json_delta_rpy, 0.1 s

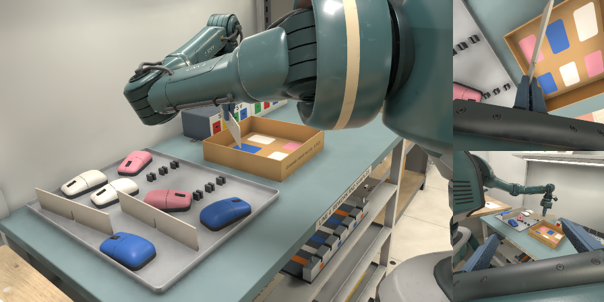R 327 -240 323, 4 100 -7, 93 -1 38, 110. L 499 342 140, 1 1 -100, 20 -98 0, 2. Base. Camera -413 337 455, 91 2 -41, -1 -100 -7

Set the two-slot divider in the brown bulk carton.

{"left": {"position": {"x": 5.4, "y": -9.4, "z": -0.1}, "rotation": {"roll": 0.0, "pitch": 0.0, "yaw": -4.0}, "grip": 0.03}}
